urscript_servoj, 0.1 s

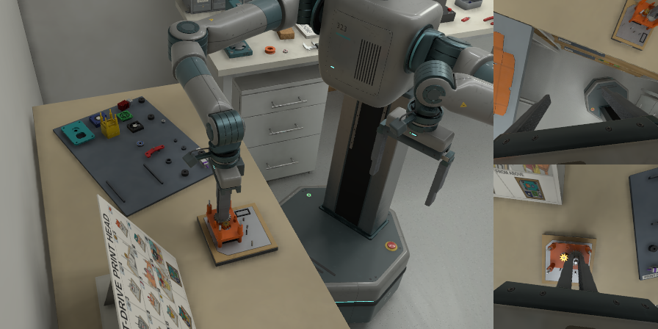R joints 91 11 -95 77 -89 85 -82, 668 9 76, 2 0 -100, -52 -86 -1, 12. L joints 109 66 -87 125 108 -102 61, 453 347 251, 0 0 -100, 0 -100 0, 128. Torso joints 645. Base. Camera 1342 647 1043, -58 -49 -66, -67 74 4
servoj([1.5817, 0.1879, -1.6557, 1.3503, -1.5593, 1.4844, -1.4349]) # right
rq_move(230) # right
servoj([1.9030, 1.1461, -1.5114, 2.1738, 1.8925, -1.7874, 1.0684]) # left
rq_move(0) # left
set_torso([0.645])
set_base([0.000, 0.000, 0.0000])

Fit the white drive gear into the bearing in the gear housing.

servoj([1.5678, 0.1845, -1.6624, 1.3417, -1.5668, 1.4743, -1.4395]) # right
rq_move(255) # right
servoj([1.9014, 1.1441, -1.5125, 2.1689, 1.8912, -1.7874, 1.0652]) # left
set_base([0.000, 0.000, -0.0001])
